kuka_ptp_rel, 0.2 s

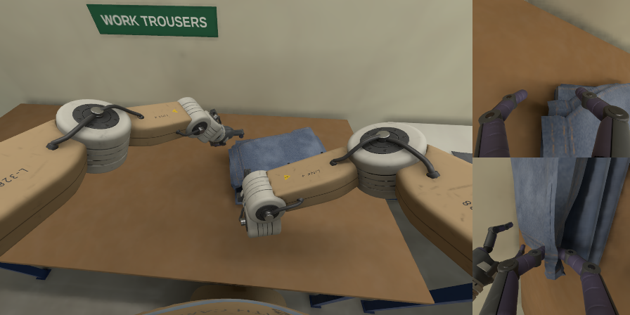R joints 79 -9 -117 91 -66 -67 2, 453 -8 892, 80 13 -59, -58 -9 -81, 3, tips 0 -11 145, 0 9 144. L joints 82 -3 -116 42 -32 -8 -113, 642 61 895, 60 -22 -77, 15 -91 37, 75, tips 0 46 146, 0 -45 147. Torso joints 549. Base. Head 3 49. Camera 98 5 1415, 66 4 -75, 6 -100 0

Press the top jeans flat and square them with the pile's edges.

R: GRIP(0.0)
L: PTP_REL {A1 0.06, A2 0.16, A3 0.03, A4 0.34, A5 -0.01, A6 -0.17, A7 0.07}
L: GRIP(74.8)
